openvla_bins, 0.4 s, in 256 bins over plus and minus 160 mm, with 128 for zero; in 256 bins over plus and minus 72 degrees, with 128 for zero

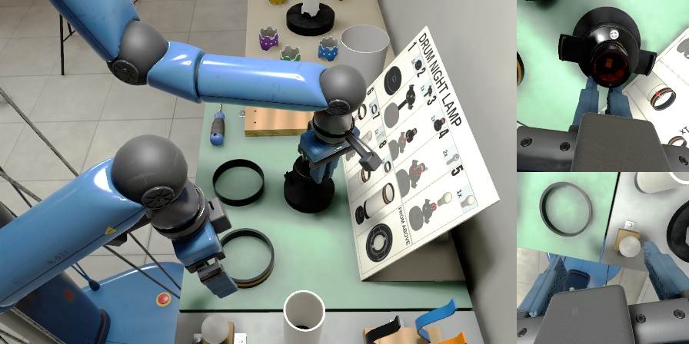R -64 123 610, 21 55 81, 37 72 -59, 94. L 123 0 817, 0 55 84, 87 -41 28, 15. Base. Camera 1554, -5 -62 -78

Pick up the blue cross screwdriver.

128 128 128 128 128 128 255 128 120 115 128 128 128 59 128 128 128
